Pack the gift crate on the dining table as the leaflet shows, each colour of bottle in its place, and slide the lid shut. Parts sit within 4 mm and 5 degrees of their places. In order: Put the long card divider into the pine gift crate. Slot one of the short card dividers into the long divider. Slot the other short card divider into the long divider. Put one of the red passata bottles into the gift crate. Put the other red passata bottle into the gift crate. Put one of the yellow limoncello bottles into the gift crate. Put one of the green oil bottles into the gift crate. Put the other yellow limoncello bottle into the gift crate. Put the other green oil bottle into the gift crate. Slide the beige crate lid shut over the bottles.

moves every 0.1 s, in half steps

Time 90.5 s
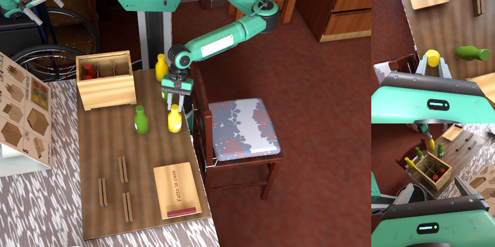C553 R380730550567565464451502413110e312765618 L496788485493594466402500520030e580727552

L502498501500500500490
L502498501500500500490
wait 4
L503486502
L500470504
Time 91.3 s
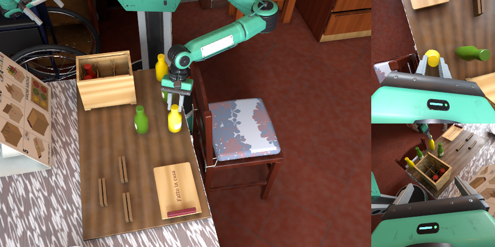C553 R380730549567565464451502413110e312765618 L496788485493594466402500520030e580727552

L488444511499506502500
L473422523500512500500
L461408532500516500500
L451406540500520500500
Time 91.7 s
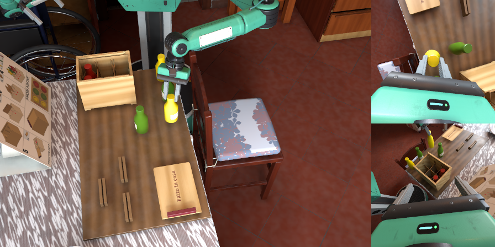C553 R380730549567565464451502413110e312765618 L491774489490594467404500527030e578721552

L450408542500522500500e478456493
L450406542500522500500e472454492
L447406542500522500500e469452492
L447408542500522500500
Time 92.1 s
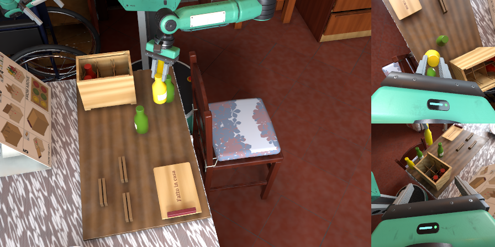C553 R380730549567565464451502413110e312765618 L480755497486594470409500542030e573711550

L444412543500524500500
L441418548500524500500
L431434556500524500500
L423456562499524502500
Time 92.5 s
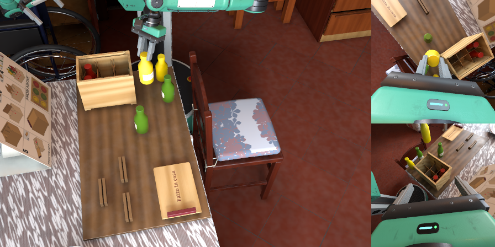C553 R380730549567565464451502413110e312765618 L467738507481594473418500557030e565703549

L417480568499522502500
L417498568499522502500
L424514560499520502500
L436524552499518502500
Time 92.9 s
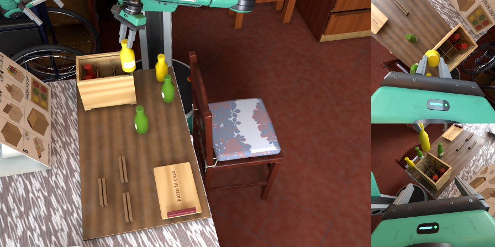C553 R380730549567565464451502413110e312765618 L449738520476594476428500570030e553701545

L454524539499514502500e466506490
L471516527499510502500
L488506516
hold
